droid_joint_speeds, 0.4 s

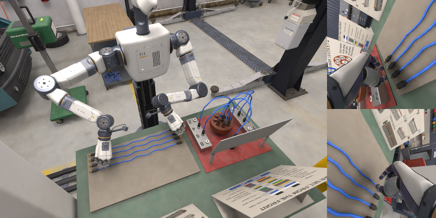R joints 89 75 -117 119 28 -68 63, 489 -428 63, -3 -43 -90, 100 -9 0, 8, tips 16 30 124, 15 64 126, 6 44 74, -10 40 66, -21 39 60. L joints 41 7 -68 105 -5 -115 45, 480 15 58, 4 44 -90, -100 9 0, 9, tips 15 -30 125, 15 -64 126, 6 -44 74, -10 -41 66, -21 -39 60. Torso joints 788. Base. Camera 1010 -290 902, -63 26 -73, 41 91 -4

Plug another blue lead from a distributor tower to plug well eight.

[0.01, 0.15, -0.03, -0.13, -0.05, 0.13, -0.21, 0.91, 0.000, 0.000, 0.000, 0.000, 0.000, 0.000, 0.000, 0.000, 0.000, 0.000, 0.000, 0.000, 0.000, 0.000, 0.000, 0.19, -0.23, 0.03, -0.51, 0.03, 0.15, -0.12, 0.91, 0.000, 0.000, 0.000, 0.000, 0.000, 0.000, 0.000, 0.000, 0.000, 0.000, 0.000, 0.000, 0.000, 0.000, 0.000, 0.001, 0.000, 0.000, 0.000]
